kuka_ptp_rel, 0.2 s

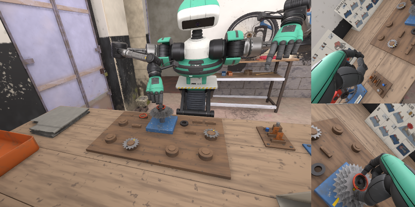R joints 122 61 -113 127 64 -58 62, 482 -138 123, 1 3 -100, 97 25 2, 23, tips 15 21 125, 15 73 125, 6 45 62, -10 43 56, -22 42 51. L joints 102 94 -61 127 104 -79 12, 395 300 281, 0 -1 -100, -91 42 0, 0, tips 33 -78 94, 29 -110 122, 6 -40 64, -10 -38 59, -22 -37 54. Torso joints 215. Base. Camera 1054 43 421, -85 -31 -43, -29 95 -10

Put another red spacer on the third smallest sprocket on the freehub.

R: PTP_REL {A1 -0.14, A2 -0.13, A3 -0.01, A4 -0.37, A5 0.02, A6 0.17, A7 -0.20}
R: GRIP(8.2)
